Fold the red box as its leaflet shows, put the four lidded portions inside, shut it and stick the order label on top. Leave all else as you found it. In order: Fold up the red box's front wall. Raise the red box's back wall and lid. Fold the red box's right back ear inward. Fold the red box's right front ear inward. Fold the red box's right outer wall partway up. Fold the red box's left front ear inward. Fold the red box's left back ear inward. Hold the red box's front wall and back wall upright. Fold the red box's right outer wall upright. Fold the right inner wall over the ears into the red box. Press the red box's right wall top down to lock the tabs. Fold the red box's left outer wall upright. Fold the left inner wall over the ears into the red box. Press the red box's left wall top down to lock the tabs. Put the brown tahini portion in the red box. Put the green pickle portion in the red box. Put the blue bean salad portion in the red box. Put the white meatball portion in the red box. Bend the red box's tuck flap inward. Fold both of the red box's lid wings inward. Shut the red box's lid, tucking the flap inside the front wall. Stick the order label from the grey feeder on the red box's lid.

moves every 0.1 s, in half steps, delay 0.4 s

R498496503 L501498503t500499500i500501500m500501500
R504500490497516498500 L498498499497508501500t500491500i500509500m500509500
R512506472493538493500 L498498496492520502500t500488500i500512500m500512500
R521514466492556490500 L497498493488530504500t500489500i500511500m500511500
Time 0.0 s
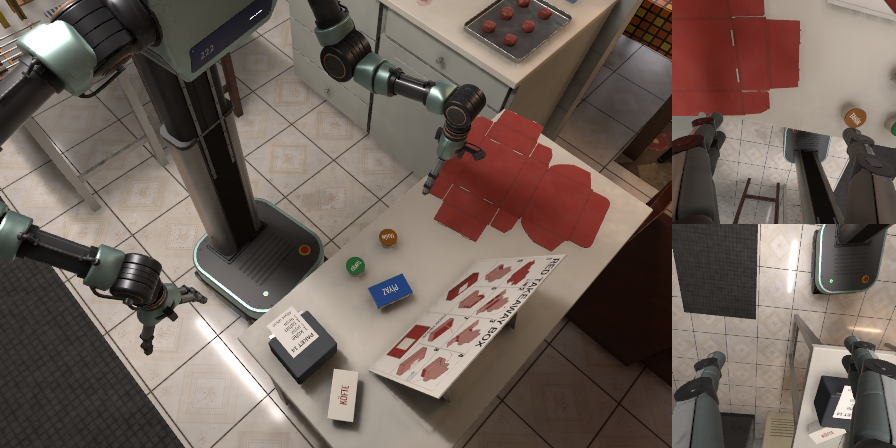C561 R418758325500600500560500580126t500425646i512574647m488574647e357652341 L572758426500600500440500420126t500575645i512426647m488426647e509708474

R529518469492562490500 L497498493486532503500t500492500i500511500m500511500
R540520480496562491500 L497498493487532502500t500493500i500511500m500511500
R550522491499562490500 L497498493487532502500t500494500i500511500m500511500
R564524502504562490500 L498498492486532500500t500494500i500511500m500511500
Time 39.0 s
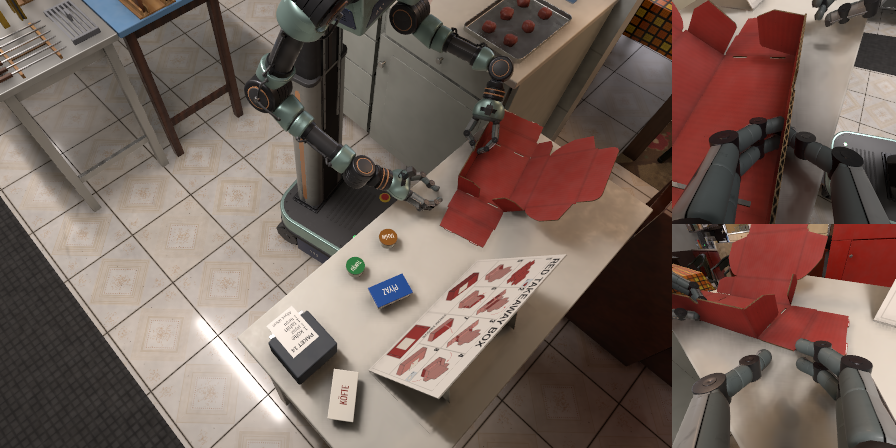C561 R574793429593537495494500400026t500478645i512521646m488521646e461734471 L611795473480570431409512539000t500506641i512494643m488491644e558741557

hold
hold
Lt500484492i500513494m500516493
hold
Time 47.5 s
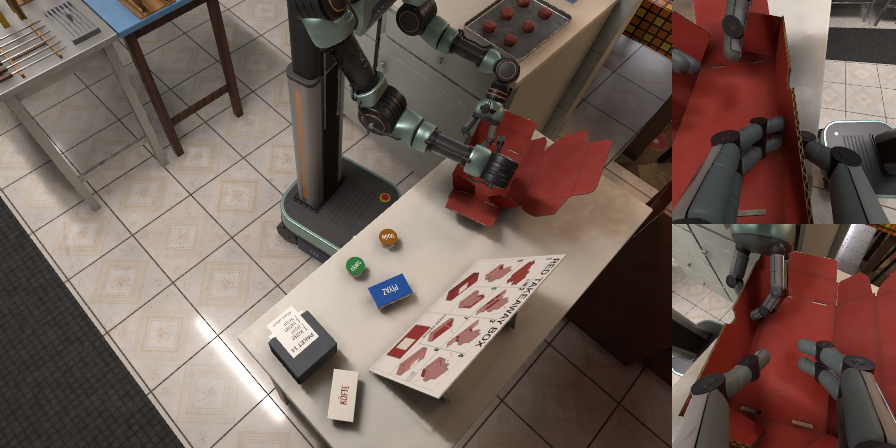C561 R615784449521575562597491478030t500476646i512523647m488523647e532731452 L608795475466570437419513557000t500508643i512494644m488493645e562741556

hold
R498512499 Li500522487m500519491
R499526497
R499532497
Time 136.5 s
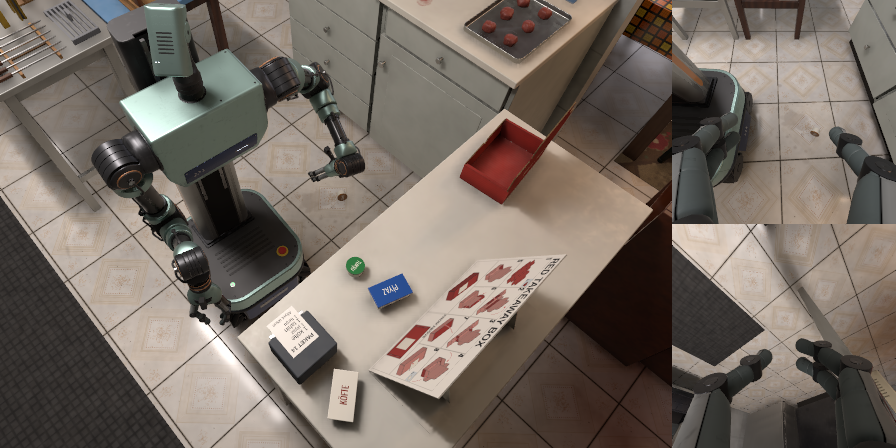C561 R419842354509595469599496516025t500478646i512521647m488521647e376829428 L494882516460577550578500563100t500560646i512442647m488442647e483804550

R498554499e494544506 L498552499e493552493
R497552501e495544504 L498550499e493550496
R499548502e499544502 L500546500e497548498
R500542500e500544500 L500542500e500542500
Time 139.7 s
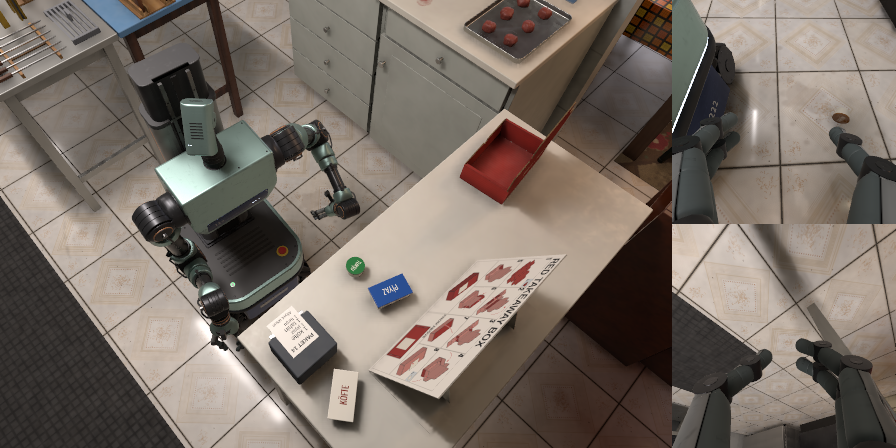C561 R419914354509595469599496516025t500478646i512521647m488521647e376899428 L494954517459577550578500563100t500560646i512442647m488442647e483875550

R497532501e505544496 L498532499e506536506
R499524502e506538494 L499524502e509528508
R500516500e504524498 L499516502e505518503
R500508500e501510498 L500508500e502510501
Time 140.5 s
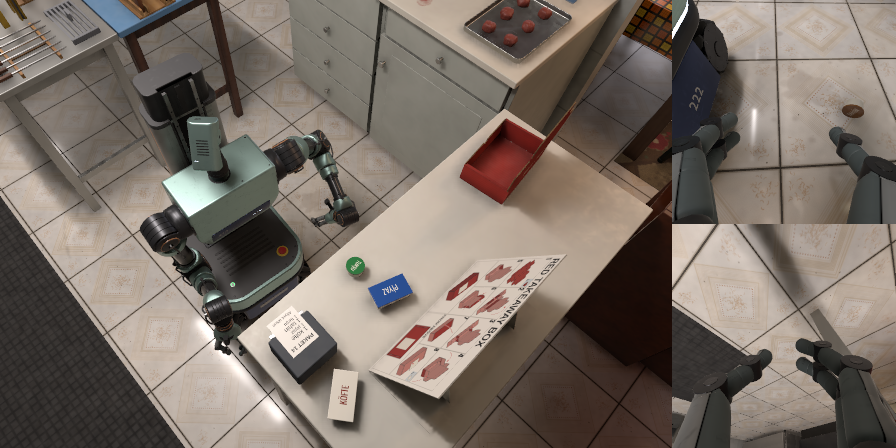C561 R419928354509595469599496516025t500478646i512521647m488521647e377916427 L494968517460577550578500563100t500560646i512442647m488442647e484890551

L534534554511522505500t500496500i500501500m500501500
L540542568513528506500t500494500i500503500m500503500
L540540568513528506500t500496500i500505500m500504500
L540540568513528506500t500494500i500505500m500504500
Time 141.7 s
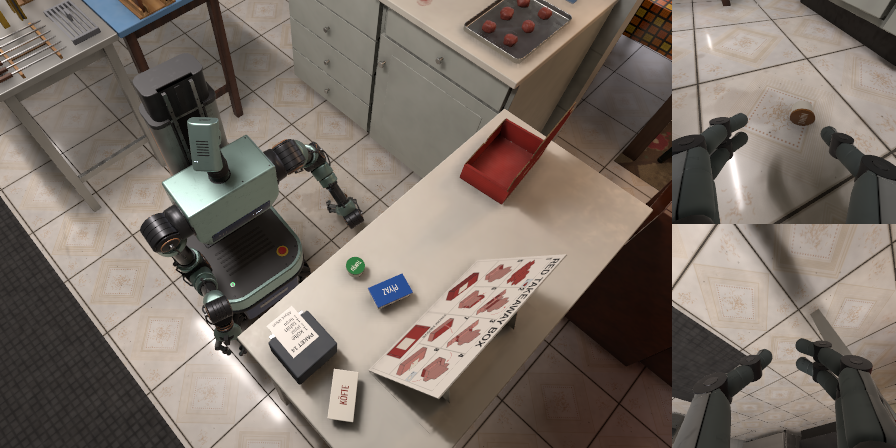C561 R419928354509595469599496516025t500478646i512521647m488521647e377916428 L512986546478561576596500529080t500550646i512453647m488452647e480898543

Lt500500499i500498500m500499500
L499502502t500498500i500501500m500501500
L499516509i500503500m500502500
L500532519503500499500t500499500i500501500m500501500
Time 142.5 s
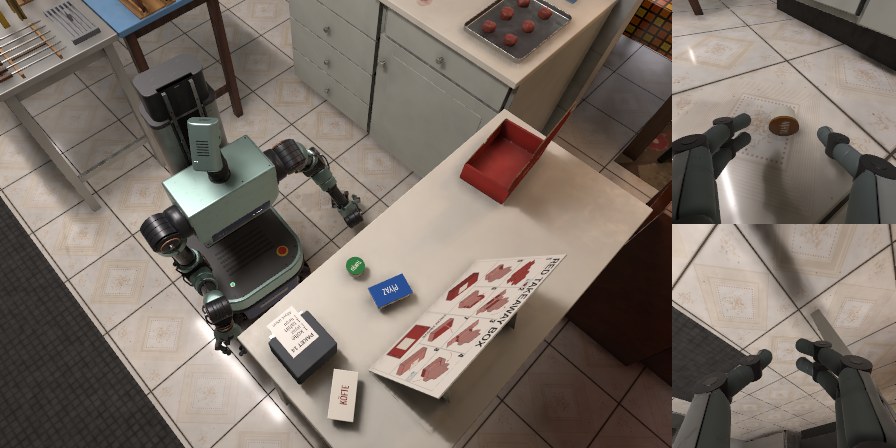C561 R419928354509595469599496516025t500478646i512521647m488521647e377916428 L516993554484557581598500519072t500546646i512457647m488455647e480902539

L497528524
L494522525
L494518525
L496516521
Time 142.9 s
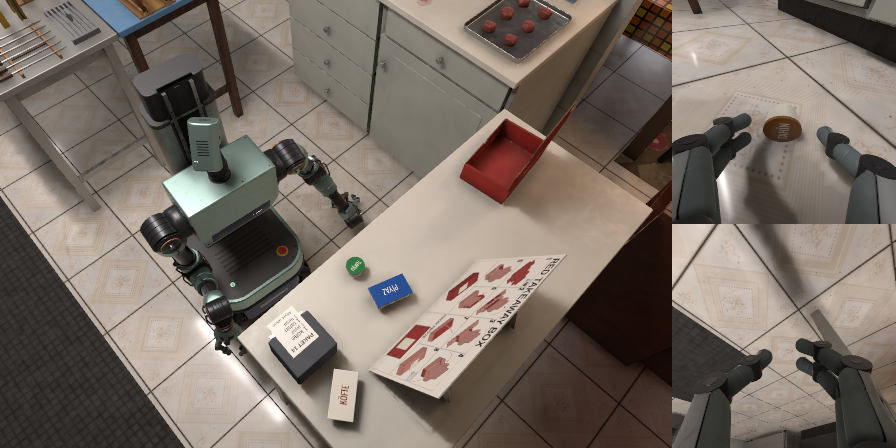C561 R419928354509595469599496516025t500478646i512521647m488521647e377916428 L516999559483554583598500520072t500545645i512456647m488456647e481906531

L499508513
L499504506
Lt500492500i500508500m500509500
Lt500488500i500512500m500513500
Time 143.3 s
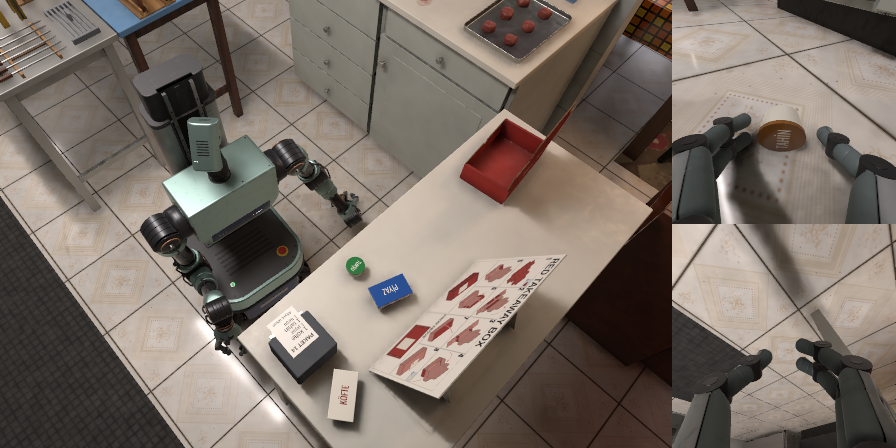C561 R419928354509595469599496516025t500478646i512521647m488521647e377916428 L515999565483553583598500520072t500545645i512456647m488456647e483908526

Lt500488500i500512500
L501502503t500488500i500512500m500513501
Lt500489500i500511500
Lt500495500i500505500m500512500
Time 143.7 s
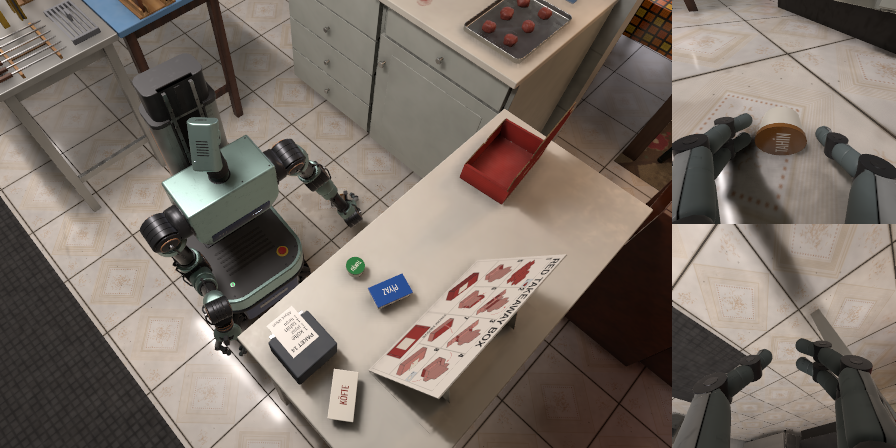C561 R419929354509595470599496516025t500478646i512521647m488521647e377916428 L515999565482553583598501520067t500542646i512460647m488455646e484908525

Lt500501500i500500499
hold
Li500501500m500512500
Li500500501
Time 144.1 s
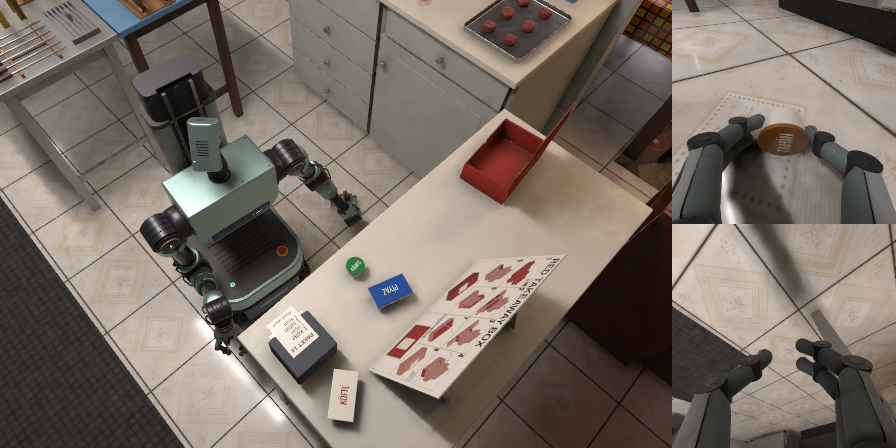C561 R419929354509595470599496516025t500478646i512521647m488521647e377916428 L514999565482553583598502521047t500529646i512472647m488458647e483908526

hold
Lt500499500
Lm500512500
Li500500499
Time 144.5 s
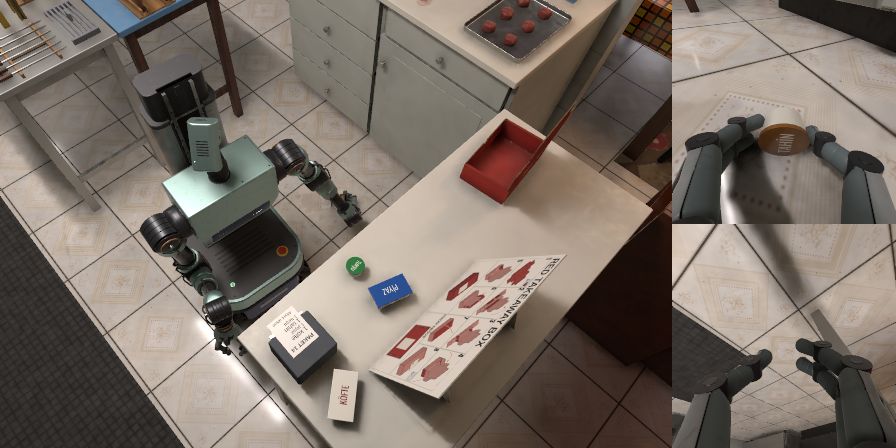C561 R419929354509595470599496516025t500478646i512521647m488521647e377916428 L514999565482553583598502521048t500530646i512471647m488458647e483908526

Lt500497499i500504499m500502500
Lt500492498i500507498m500506499
Lt500488497i500511498m500510499
Lt500488497m500512499
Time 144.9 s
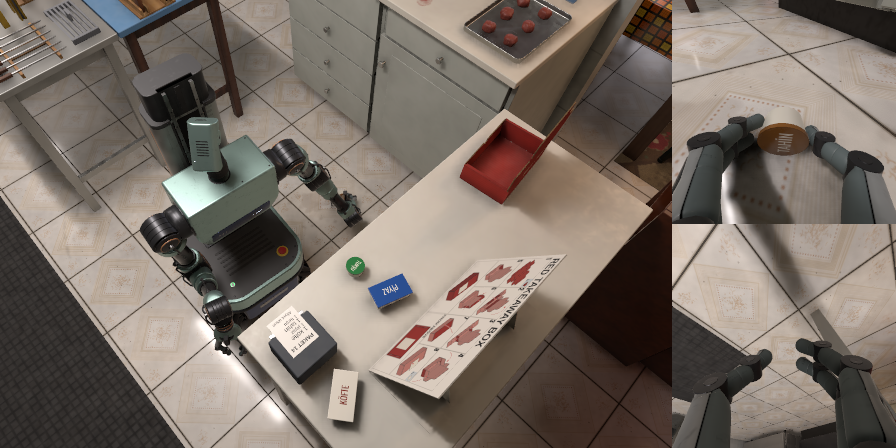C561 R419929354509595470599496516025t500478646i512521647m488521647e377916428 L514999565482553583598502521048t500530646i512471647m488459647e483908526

Lt500490497i500512497m500513499
Li500514497m500513499
hold
Li500515496
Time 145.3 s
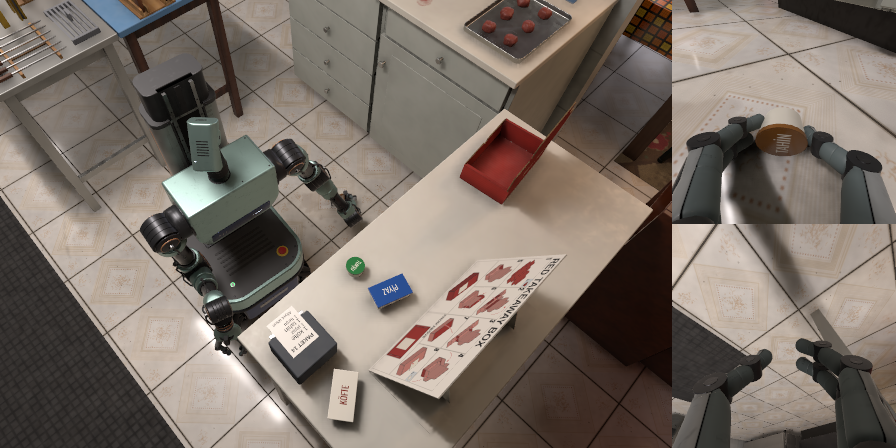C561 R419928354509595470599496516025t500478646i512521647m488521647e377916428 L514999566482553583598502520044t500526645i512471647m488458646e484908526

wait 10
L503500499t500496499i500508498m500505500
L501498498500502496500t500499500i500501500m500500501
L499496497500504496500t500501500i500498500m500498500
L496496495t500503500i500497500m500497500
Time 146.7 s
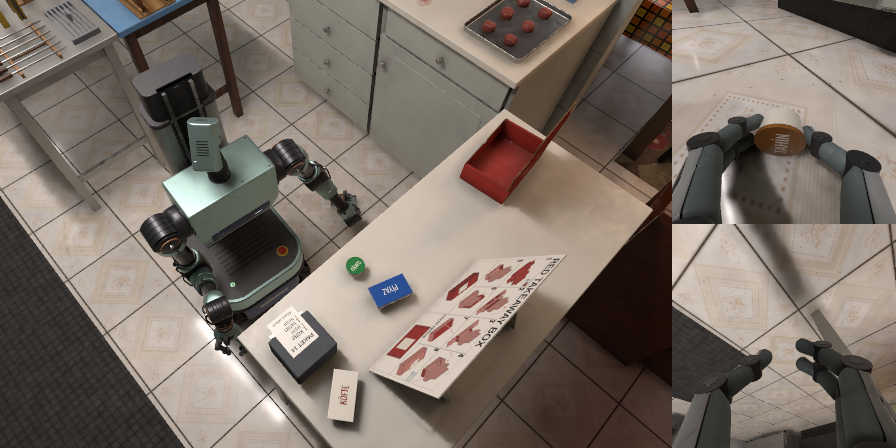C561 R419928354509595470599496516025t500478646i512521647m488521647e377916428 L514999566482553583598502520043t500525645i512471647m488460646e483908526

L495494497501502498500
L497494498500502500500t500502500m500499500
L497496498500502500500t500506500i500497500m500502500
Lm500504500
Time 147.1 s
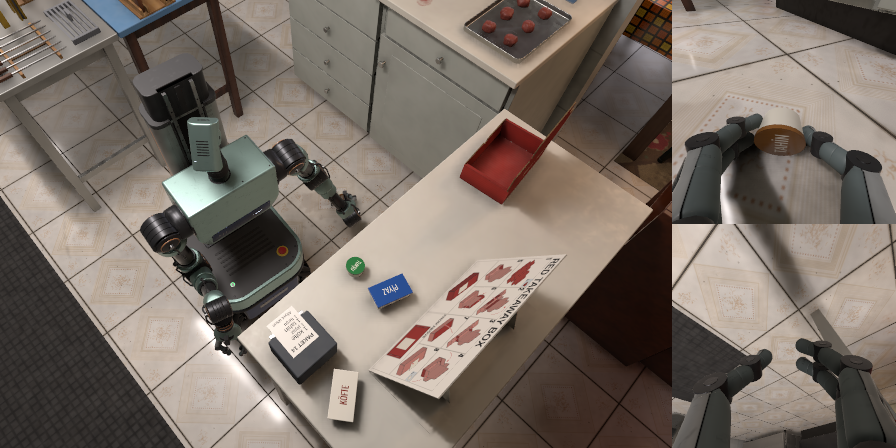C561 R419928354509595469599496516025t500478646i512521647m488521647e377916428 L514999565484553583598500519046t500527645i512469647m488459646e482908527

Li500499499m500506500
Lt500496500i500505499m500504500
L500498500t500491501i500511500m500510501
Lt500494501i500510500m500512500
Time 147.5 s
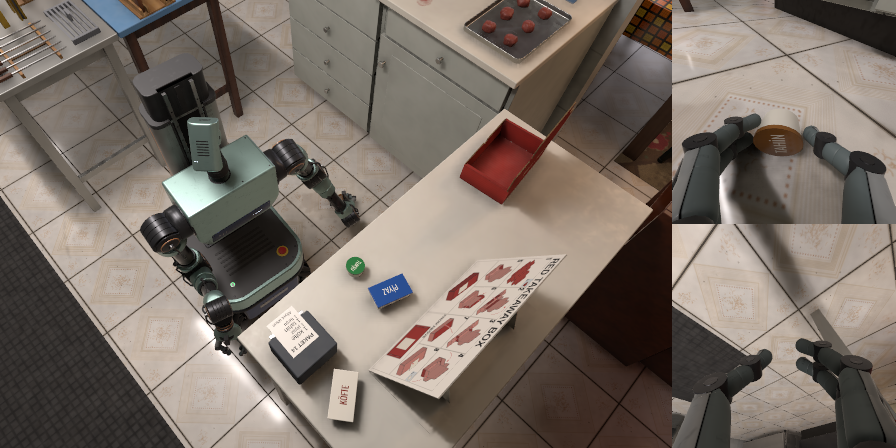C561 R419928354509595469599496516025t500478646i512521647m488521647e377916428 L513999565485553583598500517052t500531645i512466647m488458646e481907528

Lt500496500i500505500m500512500
Li500502499m500500499
Lt500492497i500505498m500500499
Lt500490497i500506498m500501499
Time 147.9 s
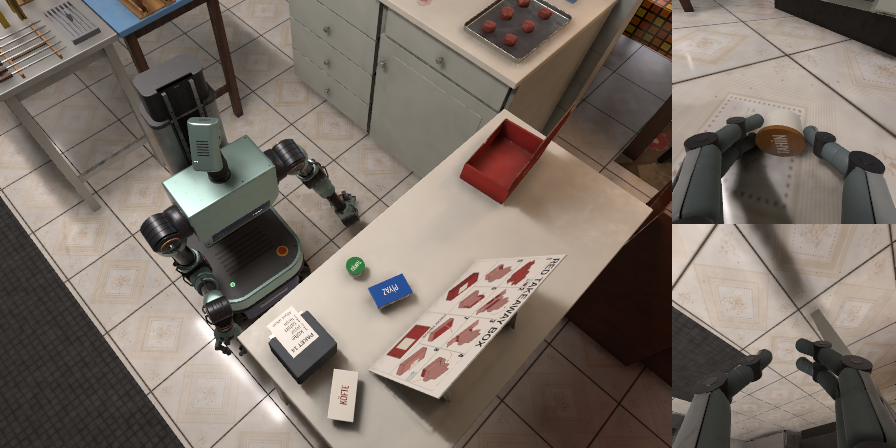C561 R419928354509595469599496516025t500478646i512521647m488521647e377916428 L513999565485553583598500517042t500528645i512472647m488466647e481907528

Lm500503499
Lt500491498i500509498m500505499
Lt500490498i500510498m500506499
Li500511498m500507499
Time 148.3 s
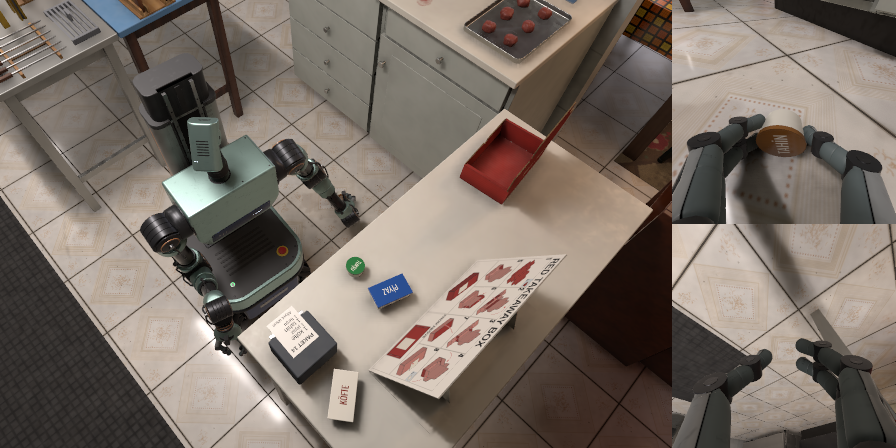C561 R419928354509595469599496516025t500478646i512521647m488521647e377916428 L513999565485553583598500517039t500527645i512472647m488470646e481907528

Lt500493498i500509498m500505499
hold
Lt500492498m500504499
hold
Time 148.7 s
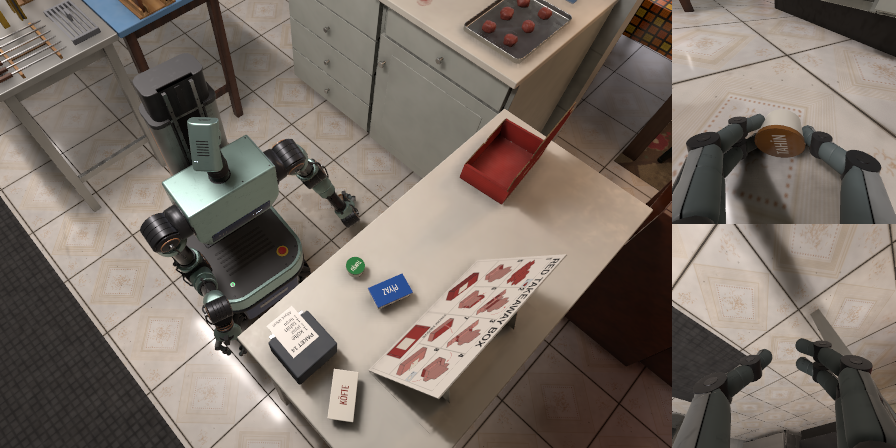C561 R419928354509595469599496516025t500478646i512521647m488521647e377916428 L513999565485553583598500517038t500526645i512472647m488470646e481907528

hold
hold
hold
L502498501
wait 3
L501482494
L503464488
L502454485
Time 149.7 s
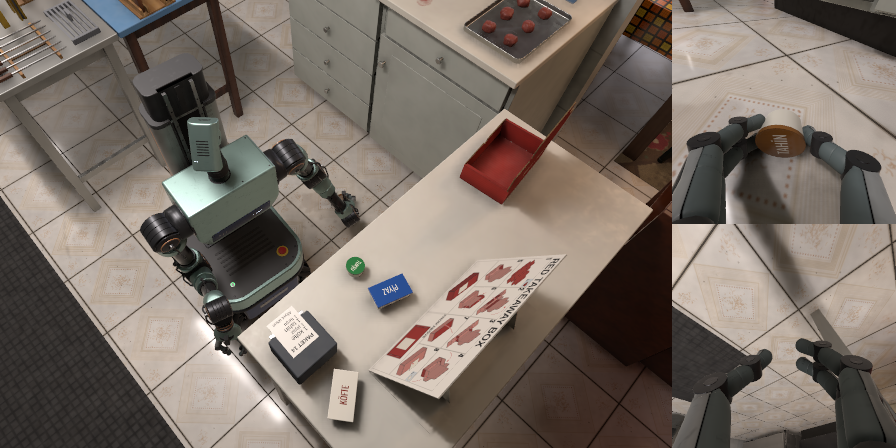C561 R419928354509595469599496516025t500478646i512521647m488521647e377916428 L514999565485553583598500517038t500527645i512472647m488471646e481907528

L503454483498500499500
L506458471494498499500t500490497i500510498m500505499
L510460454488496497500t500491497i500509498m500504499
L512466435478494493500t500490497i500510498m500505499
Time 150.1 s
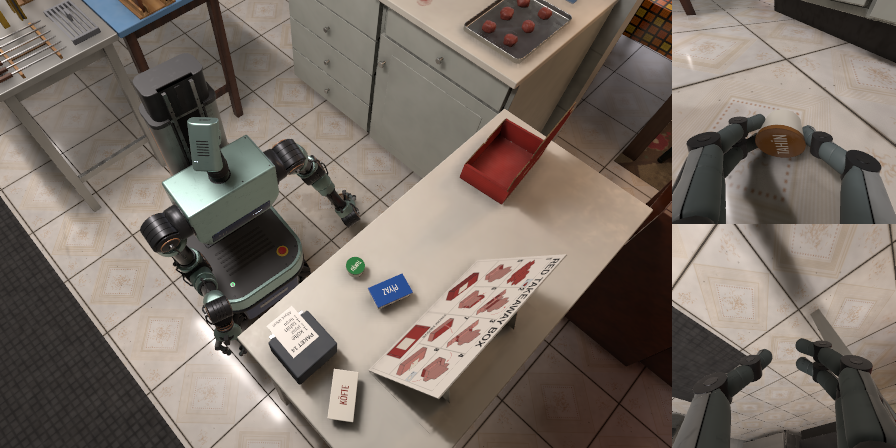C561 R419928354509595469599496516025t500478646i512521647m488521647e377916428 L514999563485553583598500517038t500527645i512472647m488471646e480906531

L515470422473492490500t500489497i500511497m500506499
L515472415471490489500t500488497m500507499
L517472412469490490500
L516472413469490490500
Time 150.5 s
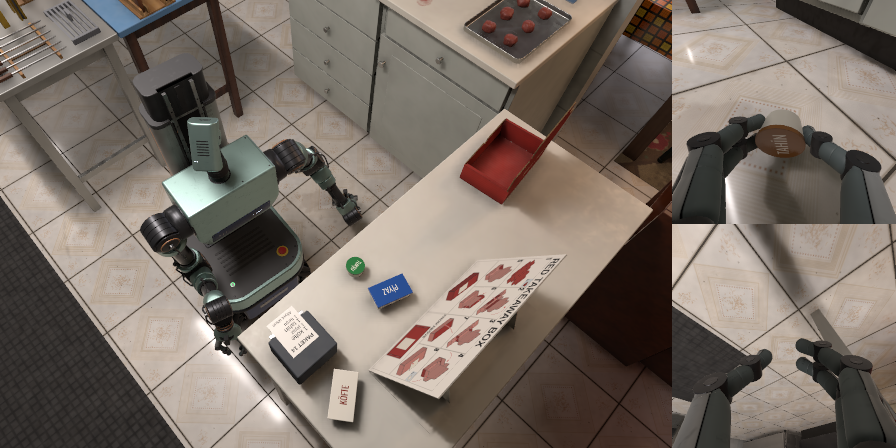C561 R419928354509595469599496516025t500478646i512521647m488521647e377916428 L515992556485559580598499519038t500526645i512472647m488470646e479901540

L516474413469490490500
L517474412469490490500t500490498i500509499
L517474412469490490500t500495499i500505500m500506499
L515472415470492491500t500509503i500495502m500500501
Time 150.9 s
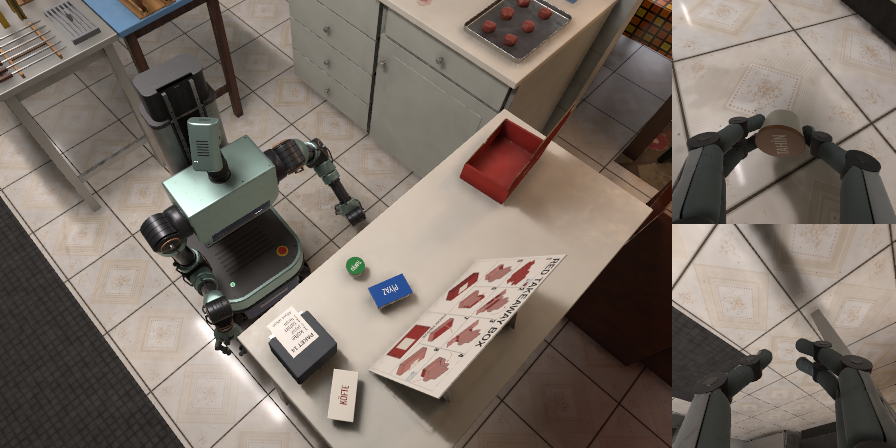C561 R419928354509595469599496516025t500478646i512521647m488521647e377916428 L519987537486576564597496525037t500526645i512472646m488471646e483896545

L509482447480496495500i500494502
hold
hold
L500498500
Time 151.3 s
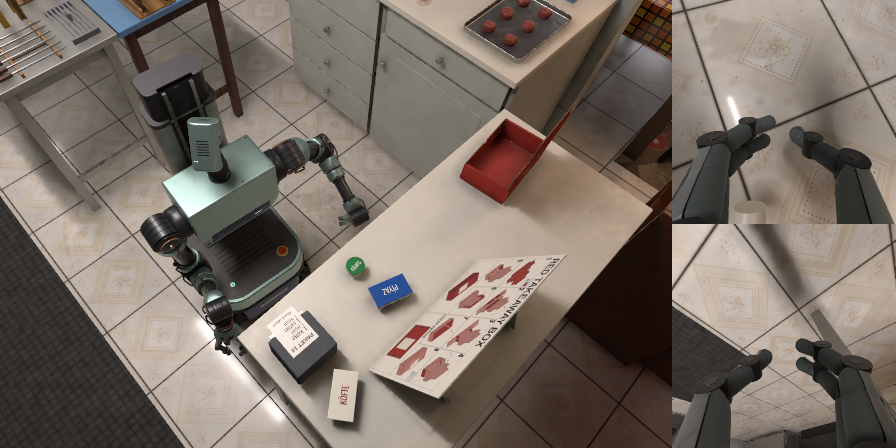C561 R419928354509595469599496516025t500478646i512521647m488521647e377916428 L522982519489589545594496533016t500514642i512483645m488478645e488891548

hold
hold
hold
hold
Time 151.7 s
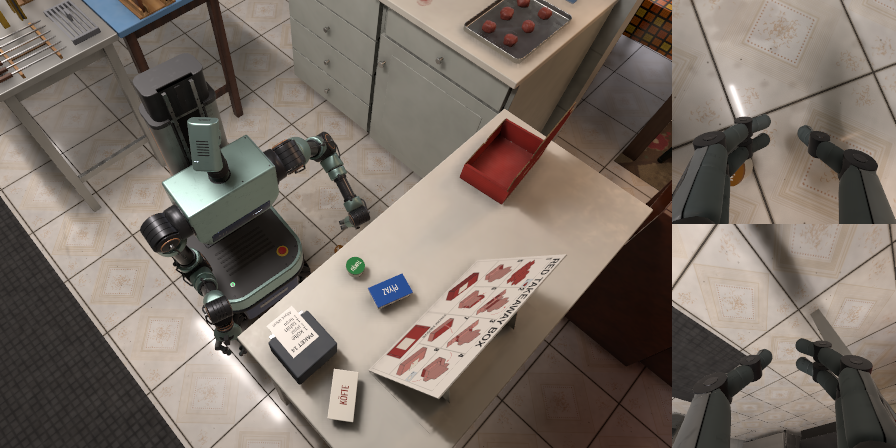C561 R419928354509595469599496516025t500478646i512521647m488521647e377916428 L523981514489591539594496534030t500524645i512477646m488477646e490890549

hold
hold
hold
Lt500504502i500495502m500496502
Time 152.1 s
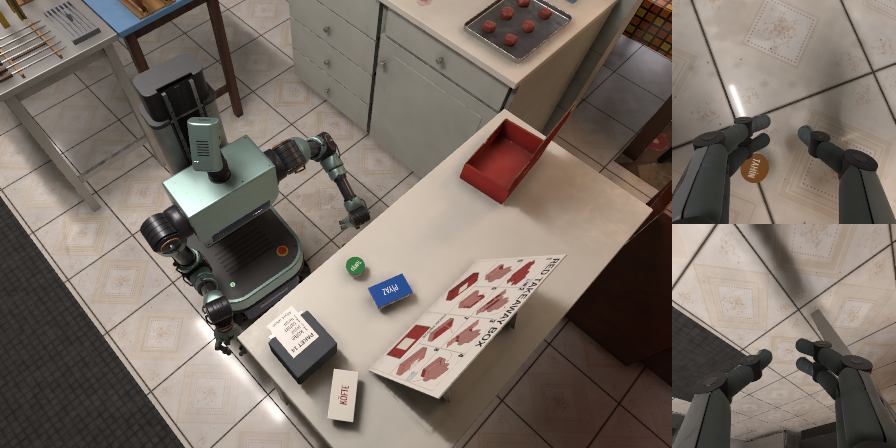C561 R419928354509595469599496516025t500478646i512521647m488521647e377916428 L523981514489591539594496534030t500524645i512477646m488477646e490890549

Lt500516504i500481504m500485503
Lt500537504i500469504m500467504
Lt500544499i500460500m500463501
Lt500534496i500469497m500465497
Li500480495
Li500490497m500488497
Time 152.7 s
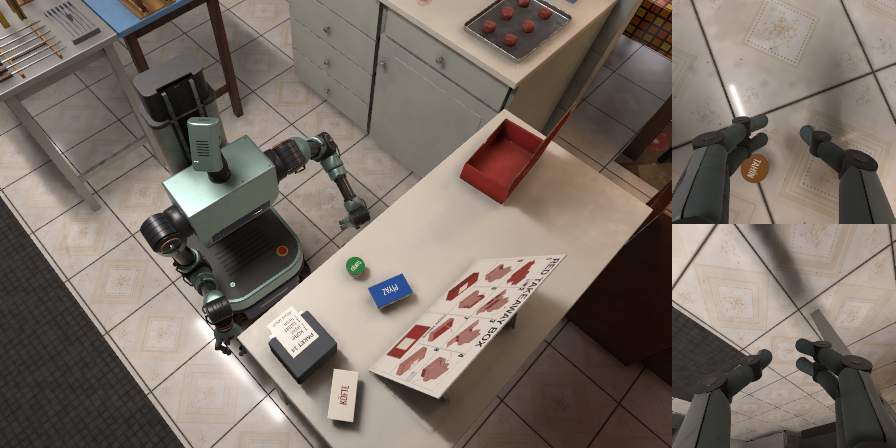C561 R419928354509595469599496516025t500478646i512521647m488521647e377916428 L523981514489591539594496534040t500529648i512471649m488472648e490890549

Lt500503498
Lt500500499i500500499m500500499
L498500496497498498500t500491500i500510500m500510500
L497504489490496496500t500488500i500511500m500511500
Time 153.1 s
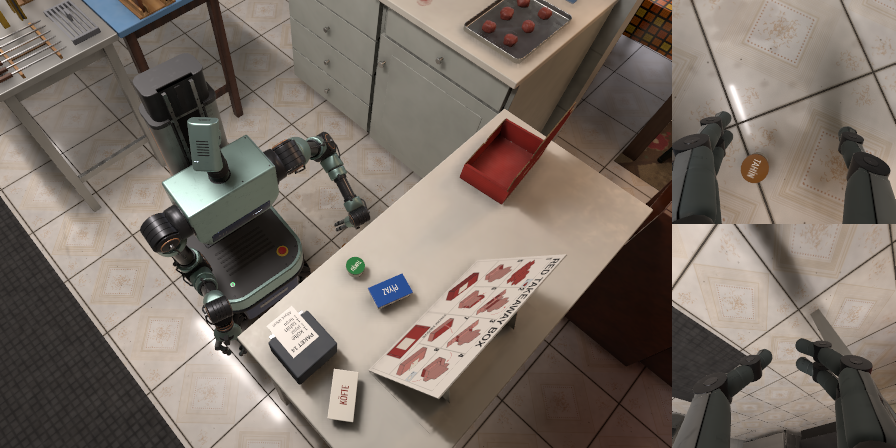C561 R419928354509595469599496516025t500478646i512521647m488521647e377916428 L523981514489591539594496534124t500573647i512432648m488431648e490890549

L496506483485496493500t500489499i500511499m500510499
L496506483485496493500t500492499i500510499m500510499
L495506485485494493500t500494500i500511500m500511500
L496506483485494493500t500494500i500512500m500512500
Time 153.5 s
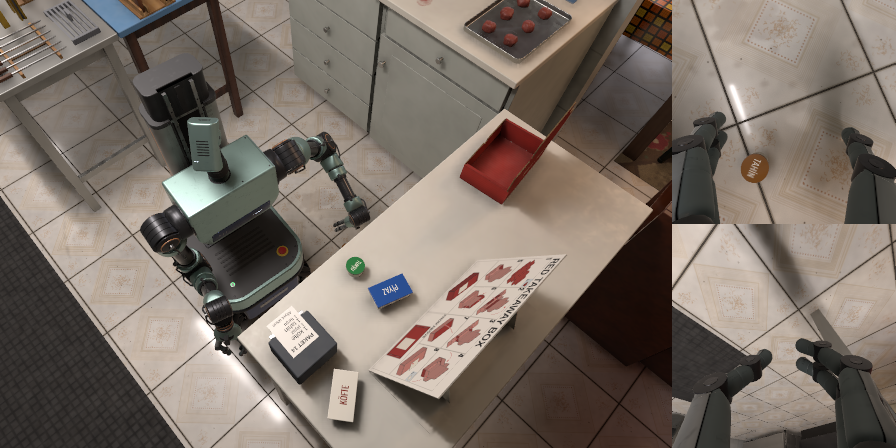C561 R419928354509595469599496516025t500478646i512521647m488521647e377916428 L523981514490592539594496534124t500572646i512431647m488430647e490890549

L495506485485494493500t500494500i500511500m500512500
L496506483485496493500t500493500i500505500m500504500
L496506483484496495500t500492500i500504500m500504500
L495506485484496495500t500492500i500502500
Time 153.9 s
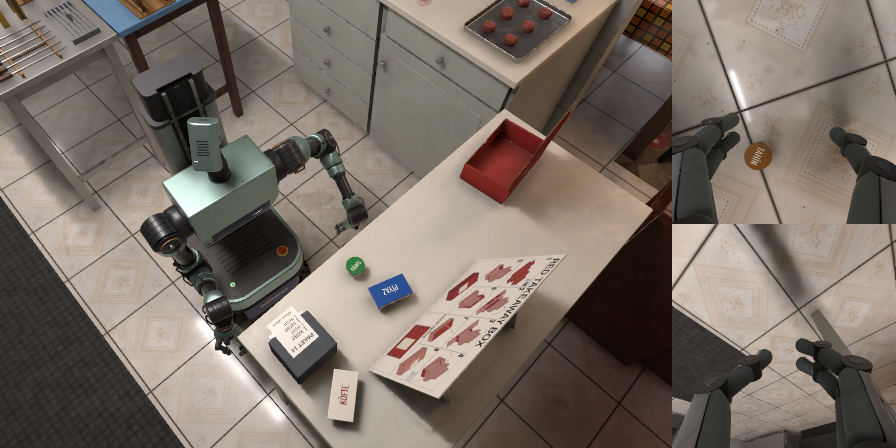C561 R419928354509595469599496516025t500478646i512521647m488521647e377916428 L523983510493595529592496538097t500559645i512445646m488444647e490887551

L495506485485494493500t500501500i500504500m500504500
L493508484485494493500t500503500i500501500m500501500
L494506482485494493500t500501500i500501500
L496506483485496493500t500493500i500504500m500504500
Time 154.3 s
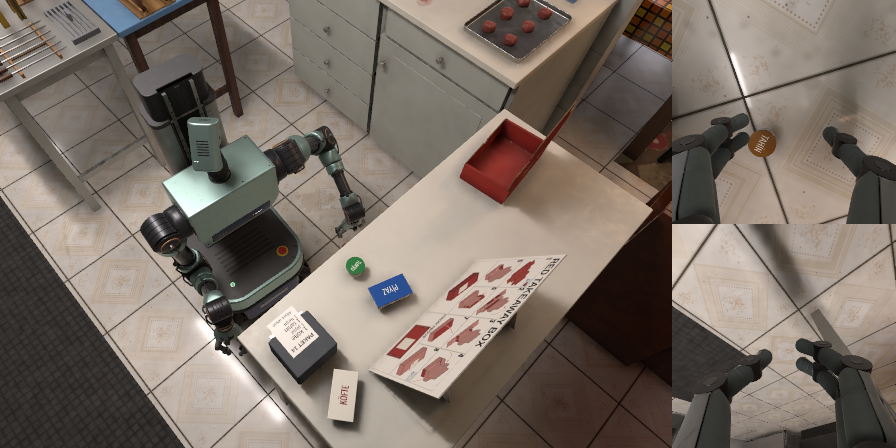C561 R419928354509595469599496516025t500478646i512521647m488521647e377916428 L522985506496598518591496542080t500551646i512454647m488453647e489885553

L496506483484496495500t500495500i500499500m500501500
L496508483484494495500t500495500i500502500m500503500
L495508485484494492500t500499500i500498500m500498500
L495508485485496493500
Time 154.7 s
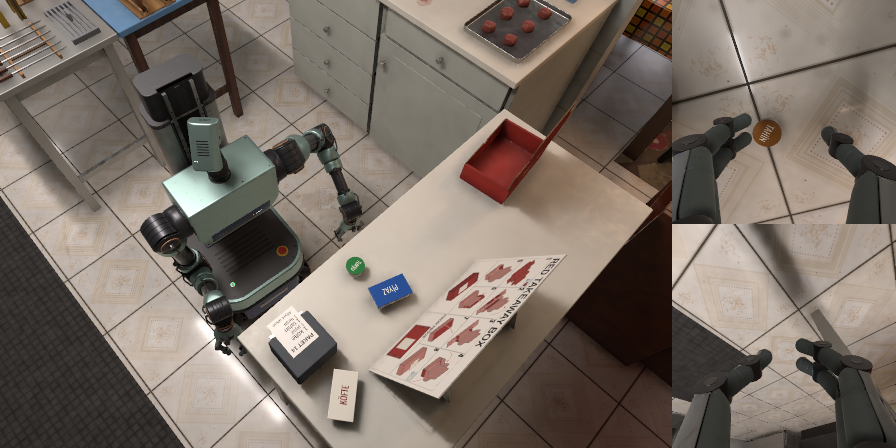C561 R419928354509595469599496516025t500478646i512521647m488521647e377916428 L521986503500600508589496546077t500551646i512457647m488456647e488884555

L495506485485496493500m500498500
L496506483485494493500
L495506485485494493500
L496506483485496493500
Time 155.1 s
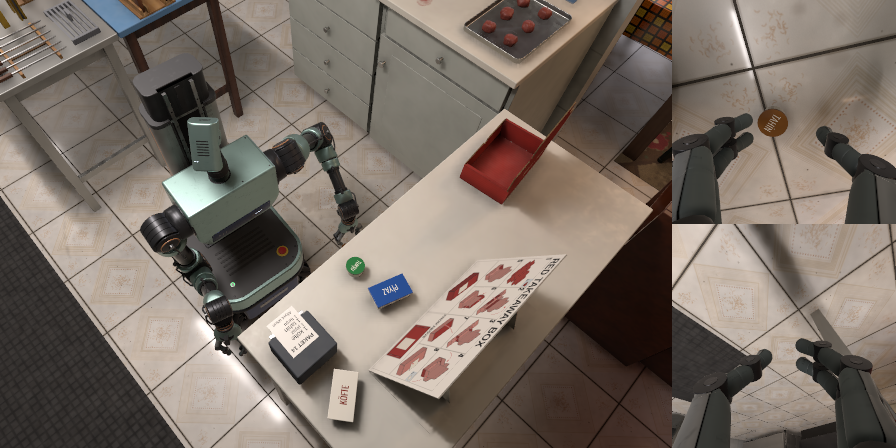C561 R419928354509595469599496516025t500478646i512521647m488521647e377916428 L520988499504600497587498549069t500545646i512458647m488458647e486883556

L497504489489496495500
hold
hold
L500516496t500499500i500502500m500502500
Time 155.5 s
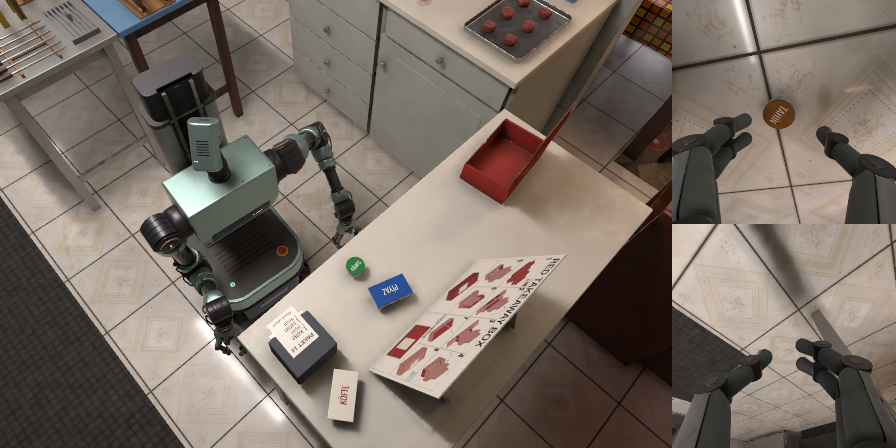C561 R419928354509595469599496516025t500478646i512521647m488521647e377916428 L520990496509599487585499553071t500545646i512457647m488456647e482884557

L499534490t500498500
L498538487t500493500i500506500m500505500
L499532490t500495500i500504500m500505500
L500530496t500496500i500504500
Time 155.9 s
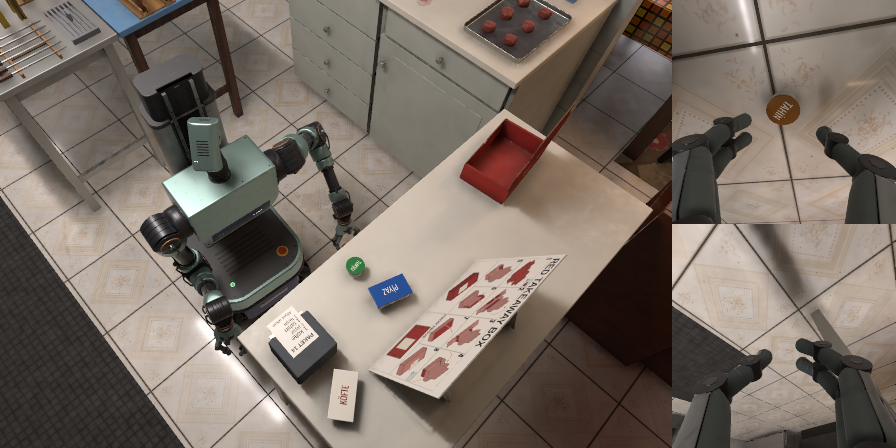C561 R419928354509595469599496516025t500478646i512521647m488521647e377916428 L519991494511598483584500554071t500545646i512457647m488456647e481884557

L500532500t500490498i500508499m500508499
L500532500t500500499i500501500m500501500
L498532499t500502500
L500520500
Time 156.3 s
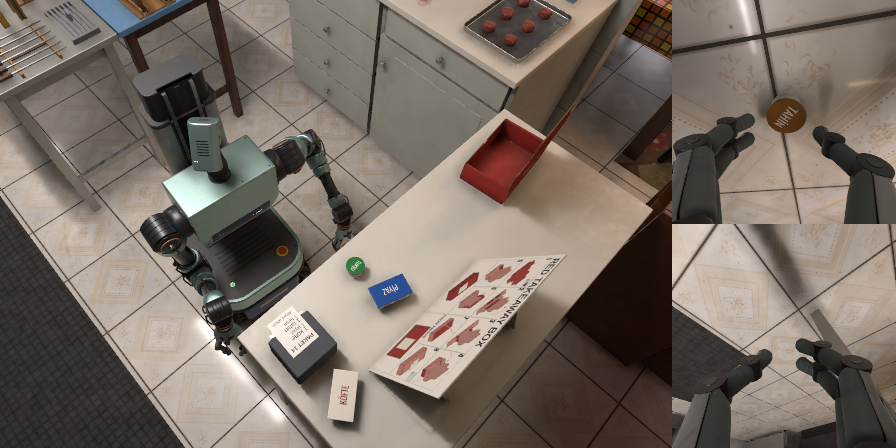C561 R419928354509595469599496516025t500478646i512521647m488521647e377916428 L519998492511598482584500554062t500540646i512461647m488460647e476891552

Li500498500
hold
Lt500496500i500504500m500504500
Lt500488500i500512500m500511500
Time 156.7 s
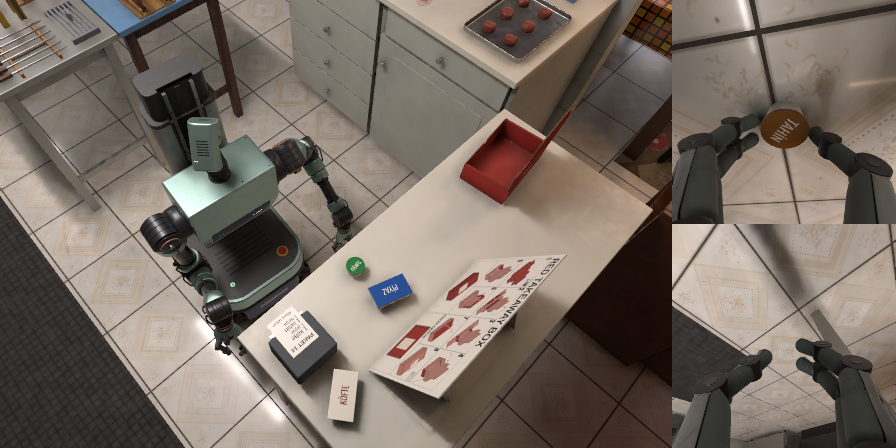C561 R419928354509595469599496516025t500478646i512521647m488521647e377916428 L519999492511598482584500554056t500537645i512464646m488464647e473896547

Lt500496500i500503500m500503500
Lt500498500i500502500m500502500
Lt500499500i500501500m500501500
Lt500492499i500506499m500506499
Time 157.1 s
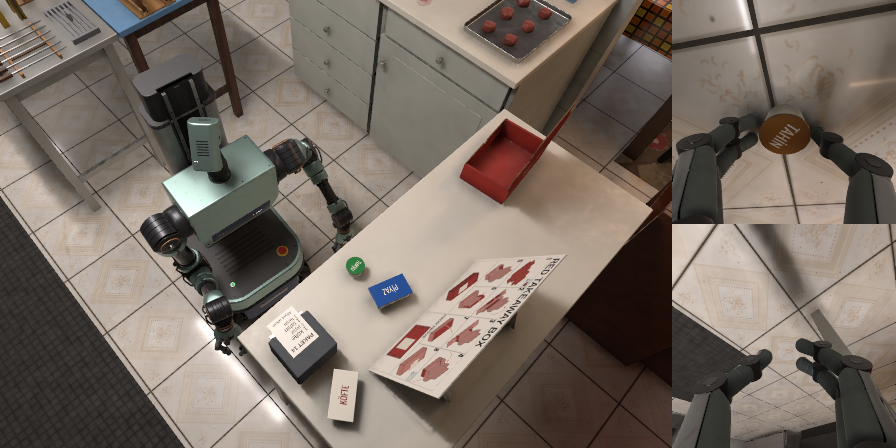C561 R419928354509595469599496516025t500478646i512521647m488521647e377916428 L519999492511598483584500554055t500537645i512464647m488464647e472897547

Lt500497500i500503500m500504500
Lt500497500i500502500m500503500
Lt500493498i500507499m500505499
Lt500487496i500511497m500509497
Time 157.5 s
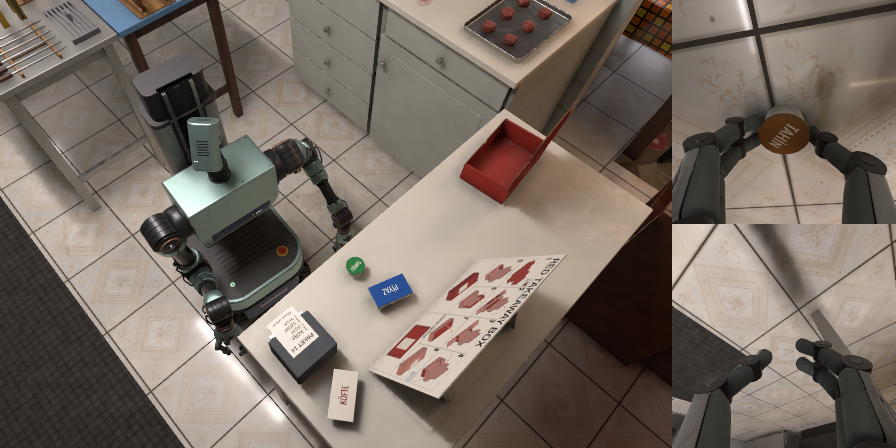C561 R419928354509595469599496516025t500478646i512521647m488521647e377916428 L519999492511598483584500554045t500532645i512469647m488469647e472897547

Li500512497
Lt500487497i500514497m500508498
Lt500491498i500510498m500504500
hold
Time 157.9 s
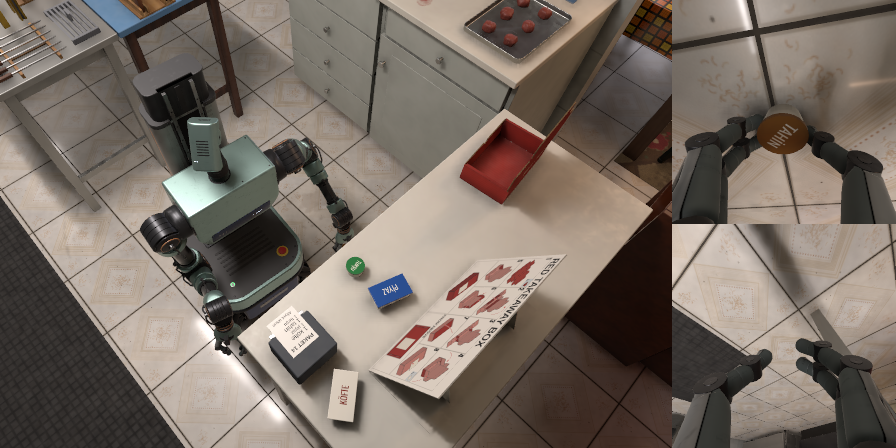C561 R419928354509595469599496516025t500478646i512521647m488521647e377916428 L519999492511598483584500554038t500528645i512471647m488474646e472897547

hold
hold
hold
Lt500492498
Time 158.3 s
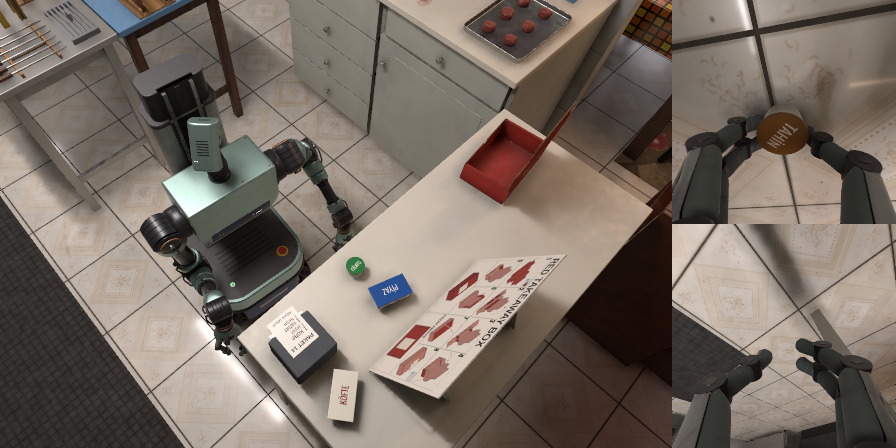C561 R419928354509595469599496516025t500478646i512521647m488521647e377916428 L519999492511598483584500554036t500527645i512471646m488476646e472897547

hold
Lm500503499
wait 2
Lt500496499i500505499m500502499
Lt500501500i500501500m500500501
Lt500501500i500498500m500499500
Lt500502500i500497500m500497500
Lt500503500i500496500m500496500
Lt500505500i500495500m500493500
